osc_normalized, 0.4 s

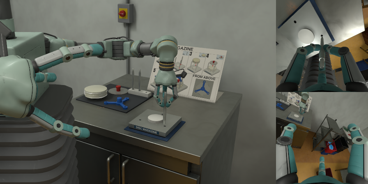R 317 -420 1331, 68 68 -25, 71 -71 1, 142, tips 0 -82 147, 71 41 147, -71 41 147. L 553 215 1037, 0 0 -100, 84 -54 0, 7, tips 0 12 145, 10 -5 145, -9 -5 145. Base. Camera 420 -897 1496, 2 94 -34, 100 -2 1

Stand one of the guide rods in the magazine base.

[0.000, 0.000, 0.000, 0.000, 0.000, 0.000, -1.00, 0.000, 0.000, 0.000, 0.000, 0.000, 0.000, 0.000, 0.000, 0.000, 0.005, 0.015, -0.043, 0.000, 0.000, 0.000, 0.85, 0.000, 0.000, 0.000, 0.000, 0.000, 0.000, 0.000, 0.000, 0.000, 0.000, 0.000, 0.000]
